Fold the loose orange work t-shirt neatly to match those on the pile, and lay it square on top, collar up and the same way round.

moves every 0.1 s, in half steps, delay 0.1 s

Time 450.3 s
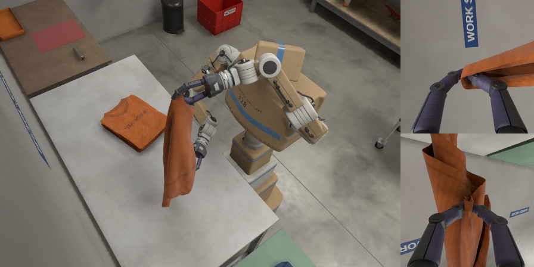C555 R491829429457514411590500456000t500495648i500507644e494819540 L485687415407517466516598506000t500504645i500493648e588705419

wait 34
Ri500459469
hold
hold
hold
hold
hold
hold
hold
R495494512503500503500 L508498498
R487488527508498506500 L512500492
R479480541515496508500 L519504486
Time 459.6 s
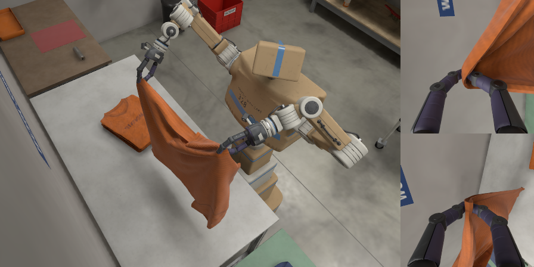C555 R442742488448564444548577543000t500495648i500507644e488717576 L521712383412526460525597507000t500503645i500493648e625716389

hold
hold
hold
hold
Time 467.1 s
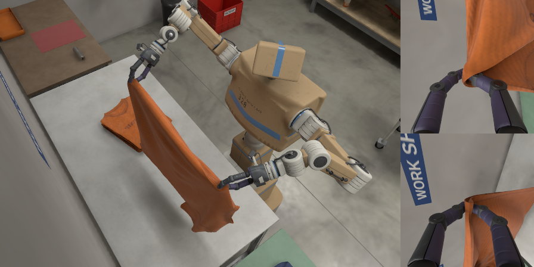C555 R435734481438550440537586534000t500495648i500507645e487717573 L523734363408534480533594511000t500503645i500493648e634737377

hold
hold
hold
Le502494501
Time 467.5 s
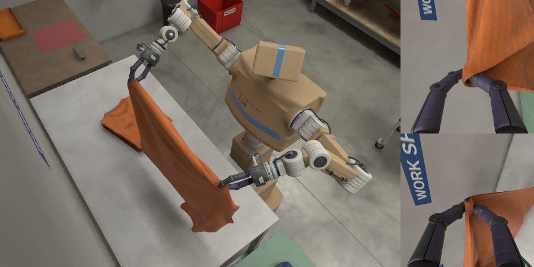C555 R435734481438550440537586534000t500495648i500507645e487717573 L523734363408534480533594511000t500503645i500493648e634737377

Re498494499 L501498504e504492501
Re494490500 Le503492497
Re492488502 L502500501e503490495
R502500501e490486503 Le505488495
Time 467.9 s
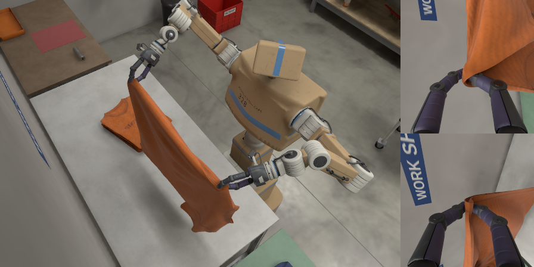C555 R435734481438550440537586534000t500495648i500507645e486715574 L523734363408534480532594511000t500503645i500493648e636735377

Re488484503 Le505486495
Re488480503 Le507482494
Re489478505 Le507480496
Re488478503 Le507482496
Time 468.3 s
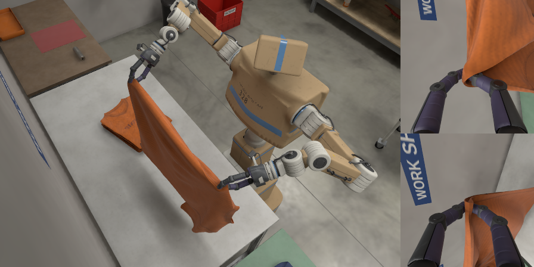C555 R435735481438550440537586534000t500495648i500507645e484711575 L523735363408534480532594511000t500503645i500493648e638732376

Re487478504 Le507480494
Re487476504 Le507478496
Re488476503 Le507478496
Re488476501 Le505476496
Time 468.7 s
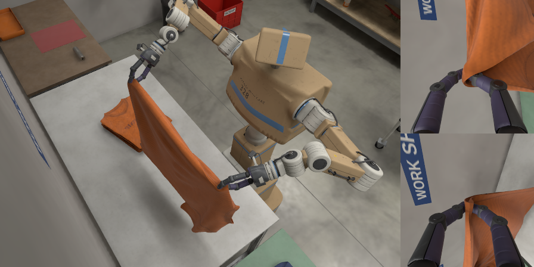C555 R435735480438550440537587534000t500495648i500507645e482705576 L523735363408534480533594511000t500503645i500493648e640727375

R502498506e488478501 Le505476496
Re488476501 Le505476496
Re489478499 L503496503e503478497
R503496503e491482498 Le501482498
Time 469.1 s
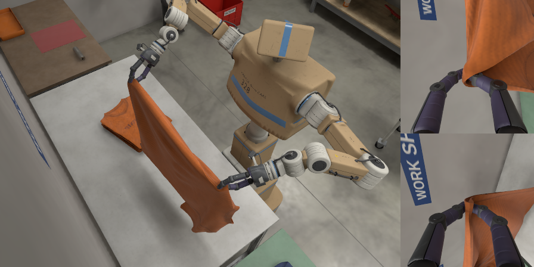C555 R435735481438550440537586534000t500495648i500507645e480700577 L523735363408534480533594511000t500503645i500493648e642722375

Re493488498 Le499484498
Re495490497 Le499488498
hold
hold
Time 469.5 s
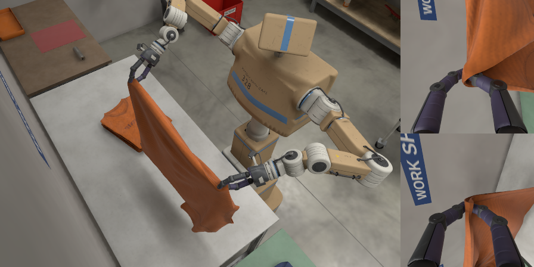C555 R435735481438550440537587534000t500495648i500507645e479698577 L523735363408534480533594511000t500503645i500493648e642720374

L501496504
hold
hold
hold
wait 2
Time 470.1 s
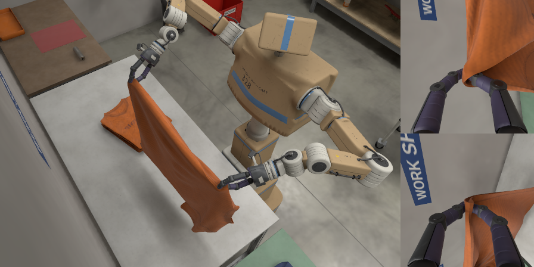C555 R435735481438550440537586534000t500495648i500507645e479698577 L523735363408534480533594511000t500503645i500493648e642720374

hold
R493498496498502501500 L493498496
R480502489497502503500 L480502487499498502500
R467506478495504505500 L467506478497496505500
R459510474494504508500 L457508473498494507500
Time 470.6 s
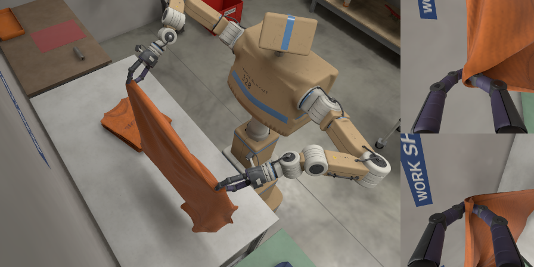C555 R431735478436548440536588532000t500495648i500507645e477699575 L519735360408532479531595510000t500503645i500493648e638720374

R458510470494504510500 L454508469498492507500e460498493
R456508471493504510500 L453508468498492507500
R456508471493506510500 L455506467498492507500
R456510471492506509500 L456510469498492507500
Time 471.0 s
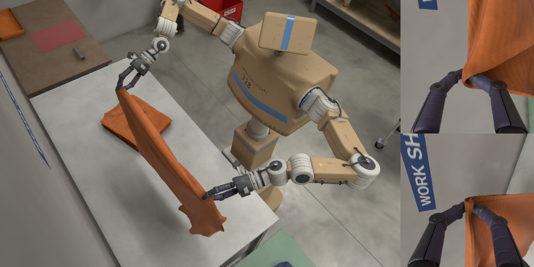C555 R420738470431541441531591526000t500495648i500507645e474702568 L507738352408528473526596511000t500503645i500493648e630721372

R458508470492504509500 L454508469496492509500
R458508470493504510500 L454508471496492507500
R456508471493504510500e490516459 L454508471498494507500
R456510471493504510500 L454506469498494507500
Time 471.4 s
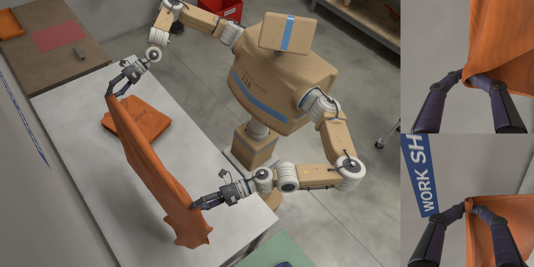C555 R411741464427535441527594522000t500495648i500507645e472706561 L498741345408523469521597511000t500503645i500493648e619723372

R458508470493504510500 L454508469496492507500e443512506
R459508472492504509500 L456508471496492509500e440510507
R467506478494504508500 L464504477498494507500
R477502486495504505500 L477502484499496504500
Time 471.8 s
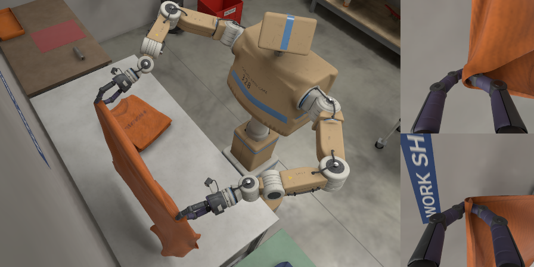C555 R401743457423528442522596517000t500495648i500507645e470710553 L487743338408518464516598510000t500504645i500493648e609725373

R490498493 L490498493
R500496500499500502500
L503496503
hold
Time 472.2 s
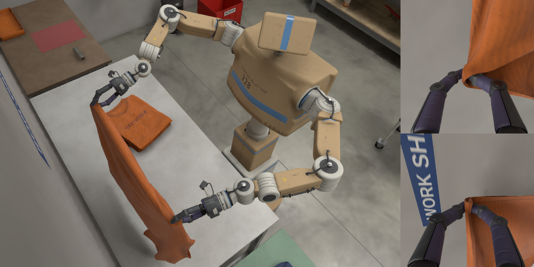C555 R401743456423526442521596516000t500495648i500507645e470711551 L486743337408518464515598510000t500504645i500493648e607726373

hold
hold
hold
hold
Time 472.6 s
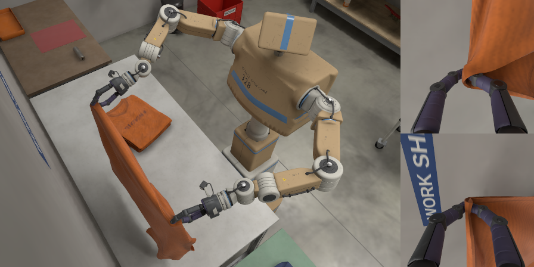C555 R400743456423526442521596516000t500495648i500507645e470711551 L486743337408518464515598510000t500504645i500493648e607726373

hold
hold
hold
L505496503
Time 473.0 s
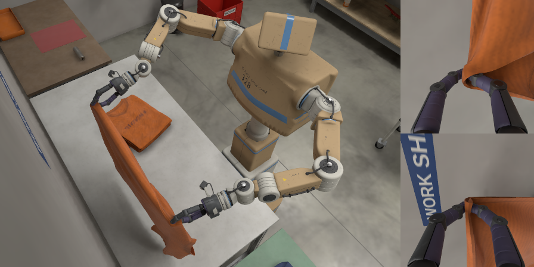C555 R400743456423526442521596516000t500495648i500507645e470711551 L486743337408518464515598510000t500504645i500493648e607726373

hold
hold
hold
hold
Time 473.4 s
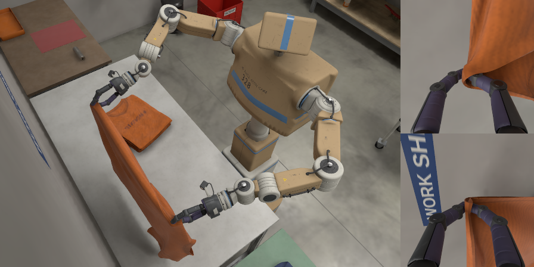C555 R400743456423526442521596516000t500495648i500507645e470711551 L486743337408518464515598510000t500504645i500493648e607726373

R509508510501500498500 L509506508502500499500
R519518515503500495500 L516518514505502496500
R529530523506500492500 L529530521509504493500
R535538529507500490500 L536536525510506491500
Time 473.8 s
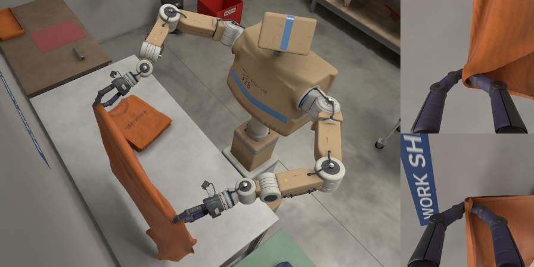C555 R404747458424530443524595518000t500495648i500507645e470711554 L489747339408521466518598513000t500503645i500493648e610727372

R540544530507500488500 L539542528510508491500
R540544530507500490500 L537542529509508493500
R540546530509500489500 L537546529509506493500
R538544531507500490500 L537544529509506493500
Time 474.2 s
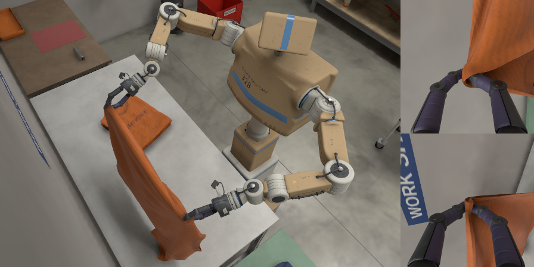C555 R412758464427539445532592524000t500495648i500507645e469712558 L497757345408528472524595518000t500503645i500493648e618729371

R538544533507500490500 L537542529509506493500
R541546534507500490500 L540544530508506491500e523506500
R542544530506500492500 L540542530508506491500e523504500
R540542530506500492500e499504504 L537542529509506493500e521508500
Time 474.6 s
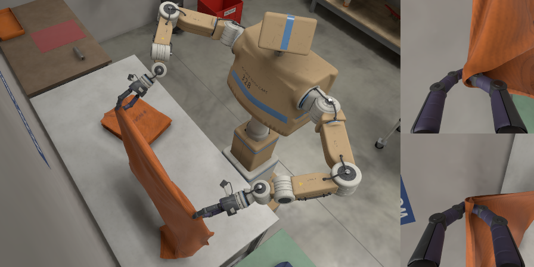C555 R421769471430547447538588528000t500495648i500507645e469715562 L506769352409536478531592523000t500503645i500493648e625731371

R540544532507500490500 L537546529510506493500
R540542530509500489500 L539542528512506492500
R540544530509500487500 L540544530512506490500
R540542530509500487500 L540542530512508490500
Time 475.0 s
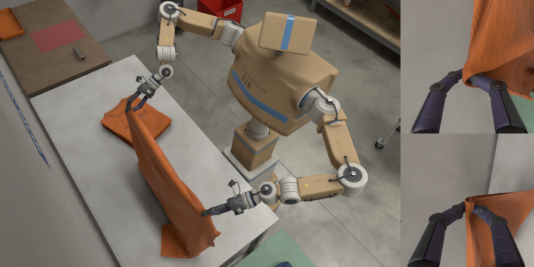C555 R429779478434556450545583533000t500495648i500507645e469716564 L514779358411542485537588529000t500503645i500493648e631733371

R540542532509500489500 L540544530512508490500
R538542531509502489500 L537542529510506493500
R540544532507502490500 L540544530510506493500
R540544530507500490500 L540544530510506491500
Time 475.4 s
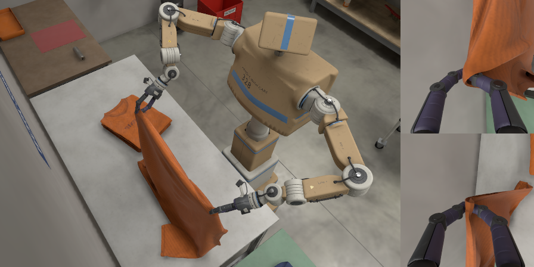C555 R437788483437562453550578537000t500495648i500507645e468718565 L521787363412547492542584534000t500503645i500493648e636736372

R540544532507500490500 L540544530512506490500
R541544534507500490500e499504496 L540544530512506492500
R540542532507500490500e498506494 L540542530510506493500
R542542530507500490500 L540542530510506493500
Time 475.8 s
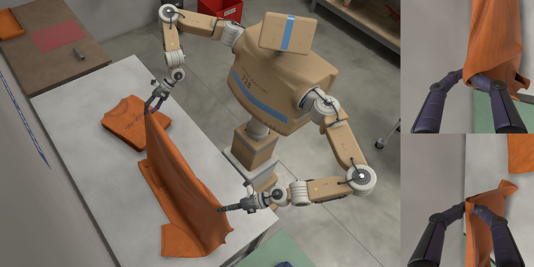C555 R445797489442569457556572541000t500495648i500507645e468720565 L529797369415553500549579538000t500503645i500493648e641738373

R542544532507500490500 L542544530510506491500
R540540532507500490500 L540540530510506493500e507502502
R540542532507500490500e496526501 L540540530510506493500
R540542532507500490500e497532505 L538540531510508493500
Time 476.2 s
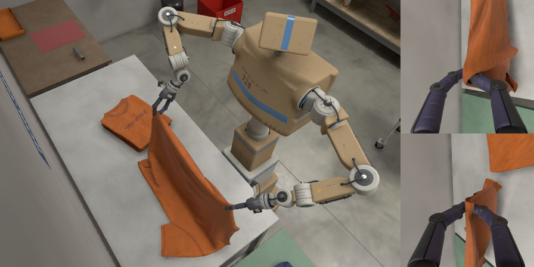C555 R454807496447575460561566545000t500495648i500507645e468724566 L538807376418557508555573542000t500503645i500493648e644738374

R540540532509500489500e498528499 L540540530512508490500
R540540532509500489500e498520494 L540538530512506490500
R543540534509500489500 L542540532510506491500
R542538532507500490500 L542538532506506492500
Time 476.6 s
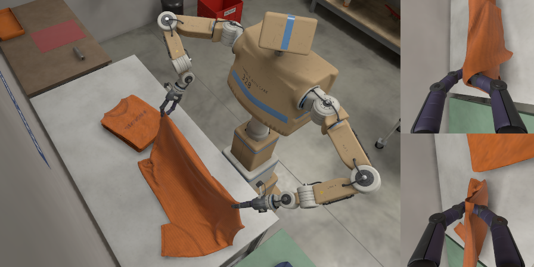C555 R463818503454582466566557549000t500495648i500507645e467729565 L547818383423562517562565544000t500503645i500493648e647740375

R542540532507500490500e499536504 L542536532506506492500
R543540534507500490500 L540536532506506490500
R543540535507500490500 L540536532504506491500
R543540535507500490500 L543536534504506491500
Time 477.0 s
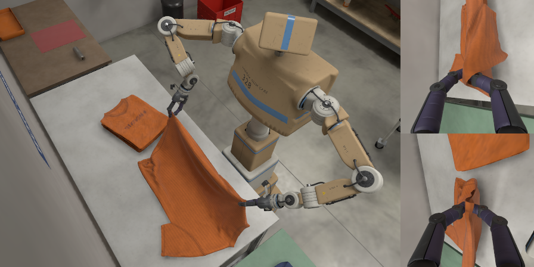C555 R471826509459586470569550551000t500495648i500507645e467736566 L555825388427565522567560544000t500503645i500493648e649742376

R543538534507500490500 L543536534504506491500
R543538534507498490500 L540536532504506491500
R543538534509498489500 L540534532504508493500
R543538534509500487500e508536512 L543534534506508490500
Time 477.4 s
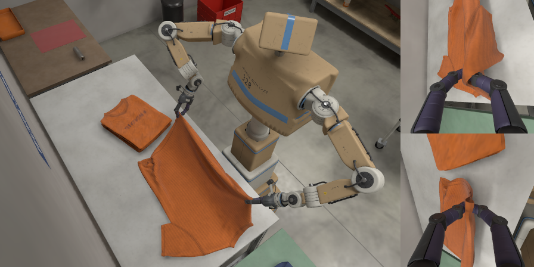C555 R480835516466591475573542555000t500495648i500507645e468742567 L564833395433569527573554542000t500503645i500493648e650743377

R543536534507500488500 L542534532504506491500
R545538535507500490500 L543534534504506491500
R545536535509500489500 L543532534506508490500
R543532534509500487500 L540530532506508490500
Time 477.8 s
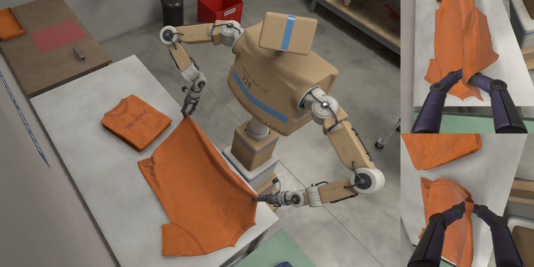C555 R491844524475595482576531557000t500495648i500507645e470750569 L574842403440573533579547540000t500503644i500493648e650745377

R535526528507500490500 L535524528504506491500
R525518522504500493500 L526514520502504493500
R514510513 L514506513
L505500505
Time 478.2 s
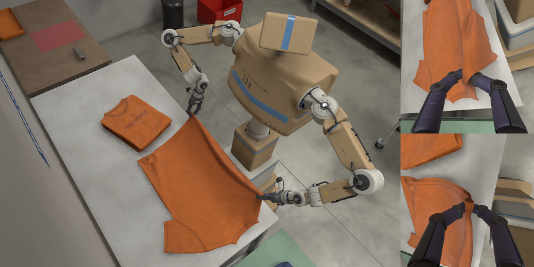C555 R495848527479596484577526558000t500495648i500507645e471753570 L578845406443574536581543539000t500503644i500493648e650746378

hold
hold
hold
hold
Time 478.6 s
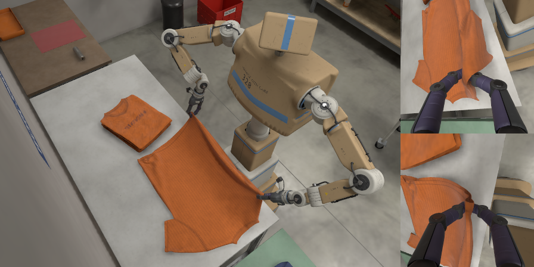C555 R495848527479597484577526558000t500495648i500507645e471753570 L578845406444574536581543539000t500503644i500493648e650746378

R503498503 L499498502
hold
hold
R501498502 L501498502
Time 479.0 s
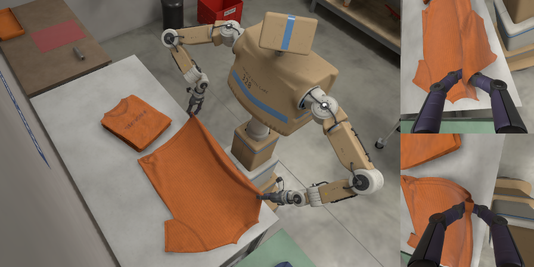C555 R496848527479597484577526558000t500495648i500507645e471753570 L578845406444574536581543539000t500503644i500493648e650746377

hold
hold
hold
hold
hold
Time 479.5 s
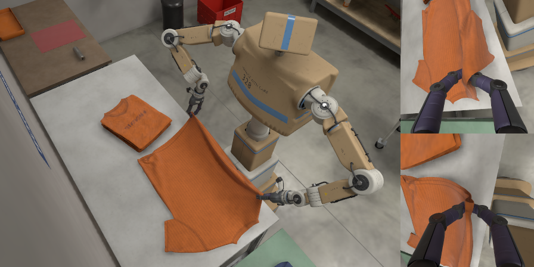C555 R496848527479597484577526558000t500495648i500507645e471753570 L578846406444574536581543539000t500503644i500493648e650747377

hold
hold
hold
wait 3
R506502507502500499500 L505502505499500498500
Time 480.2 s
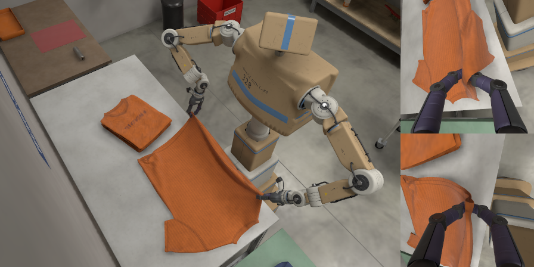C555 R496848527479597484577526558000t500495648i500507645e471753570 L578846406444574536581543539000t500503644i500493648e650747377

R513508511503500497500 L511506509501500498500
R521516517503500495500 L519514515503500497500
R525520522503500495500 L524518518503500495500
R528522525505500495500e514524519 L526522520505500495500
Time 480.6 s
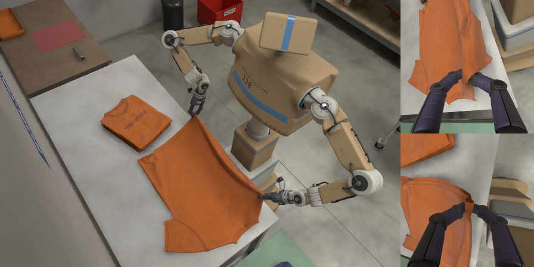C555 R499851530482597486578523558000t500495648i500507645e472756571 L581849408445575537583541539000t500503644i500493648e650748378

R527522523506500492500 L526524518505500495500
R524524520506500492500 L523526514504500493500
R521528517506500490500 L521530515504498493500
R516528512506500490500 L516532512506498492500
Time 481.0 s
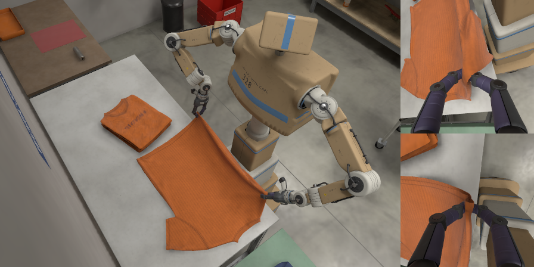C555 R505857534487599491579516559000t500495648i500507645e474760573 L586855412449576540584535541000t500503644i500493648e648751378

R509528508506500492500 L510536507507496490500
R503526503506498492500 L507538504509494489500
R501526502504500493500 L505540503511492488500
R498524501504500493500 L502540501511490488500
